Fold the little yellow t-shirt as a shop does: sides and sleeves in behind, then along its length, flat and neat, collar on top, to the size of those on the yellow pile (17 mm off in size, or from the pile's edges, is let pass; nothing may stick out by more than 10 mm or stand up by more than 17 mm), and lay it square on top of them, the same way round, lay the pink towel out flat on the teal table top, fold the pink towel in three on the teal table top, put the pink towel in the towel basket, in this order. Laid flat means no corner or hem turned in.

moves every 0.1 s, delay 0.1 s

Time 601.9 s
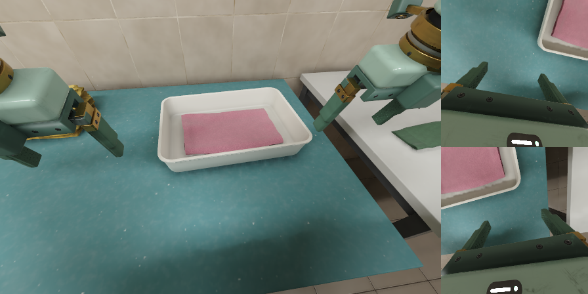C549 R558551303496598521599500517108e625513266 L447550284496598520599500517108e382500244 E491549

hold
hold
hold
hold
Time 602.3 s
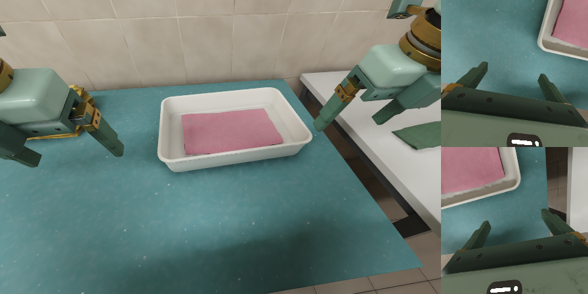C549 R558551303496598521599500517108e625513266 L447550284496598520599500517108e382500244 E491549

hold
R500499499
done
